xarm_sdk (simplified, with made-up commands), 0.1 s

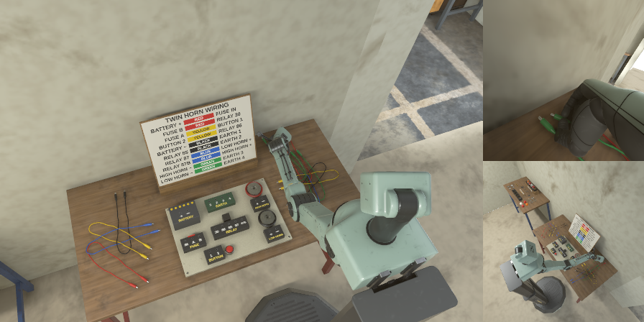R 845 -136 -2, 38 16 -91, 52 -85 7, 0, tips 23 41 128, 25 64 131, 8 53 83, -14 49 74. Base. Camera -202 447 1574, 52 -21 -83, -33 -94 3
arm.set_servo_cartesian([845.3, -136.3, -1.5, 175.5, -24.1, 33.4])
arm.set_gripper_position(0)
arm.move_thumb(22.7, 41.3, 127.8)
arm.move_index(24.9, 64.3, 130.6)
arm.move_middle(8.1, 52.7, 83.0)
arm.move_ring(-13.7, 48.5, 74.1)
base.move(0.0, 0.0, 0.0)

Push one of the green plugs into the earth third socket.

arm.set_servo_cartesian([844.6, -137.0, -3.9, 175.4, -24.0, 33.5])
arm.set_gripper_position(4)
arm.move_thumb(22.7, 47.0, 126.2)
arm.move_index(25.7, 58.6, 127.2)
arm.move_middle(8.1, 52.7, 80.5)
arm.move_ring(-13.7, 49.5, 72.0)
